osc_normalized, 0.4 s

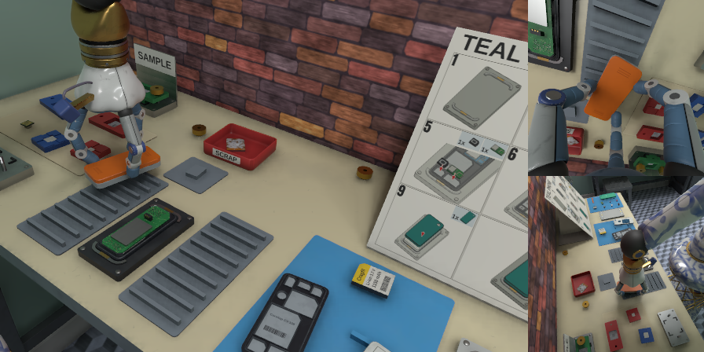R 485 112 43, 0 0 -100, 24 97 0, 59, tips 0 -39 147, 31 19 146, -32 19 146. Base. Camera 127 -359 407, 71 42 -57, 55 -83 7

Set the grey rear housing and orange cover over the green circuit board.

[-0.025, -0.035, 0.039, -0.003, 0.004, 0.015, 0.38, 0.000, 0.000, 0.000, 0.000, 0.000, 0.000, 0.000, 0.000, 0.000, 0.000, 0.000, 0.000]
